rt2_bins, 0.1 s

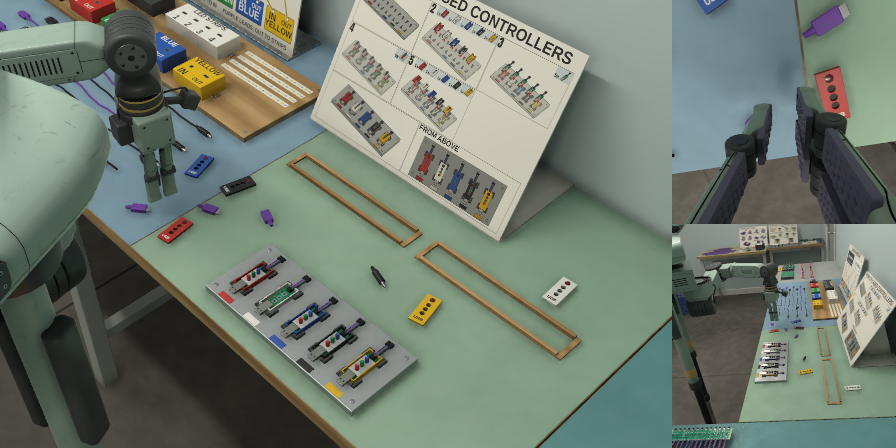R 572 54 65, 0 -1 -100, -56 -83 1, 18. Base. Camera -309 -611 1006, 66 28 -69, 39 -92 0

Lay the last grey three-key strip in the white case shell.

0 137 149 129 128 129 124 217 128 128 128
